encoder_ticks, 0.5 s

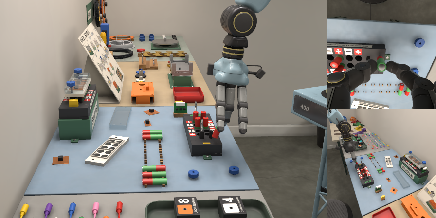R joints 41 5 27 143 0 26 -85, 449 -91 121, 12 1 -99, 33 94 5, 15, tips 0 -20 176, 30 116 164, 0 18 178, -30 117 164. Torso joints 477. Camera 1043 862 558, -37 -86 -35, -92 39 0
2520,2107,2360,3674,2051,2342,1082,15,0,-20,176,30,116,164,0,18,178,-30,117,164,477

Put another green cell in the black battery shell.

2522,2098,2360,3668,2059,2338,1072,0,0,-18,175,30,116,164,0,16,177,-30,120,161,477
